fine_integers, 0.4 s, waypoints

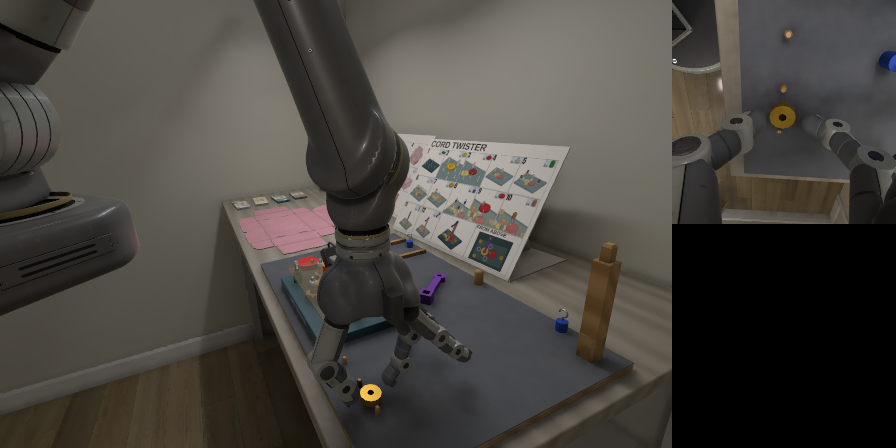R 243 -379 48, 0 0 -100, 84 -55 0, 35, tips 0 -30 176, 30 125 157, 0 28 178, -30 122 159. Base. Camera -63 -547 374, 79 52 -32, 53 -85 -8
24284,-37867,4817,27612,14961,3,3512,0,-3026,17600,3034,12470,15664,0,2816,17790,-3034,12236,15913,0,0,0

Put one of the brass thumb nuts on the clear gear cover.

24173,-37866,3482,27577,14933,52,1091,0,-2479,17597,3034,12427,15710,0,2299,17786,-3034,12538,15619,1,0,-5
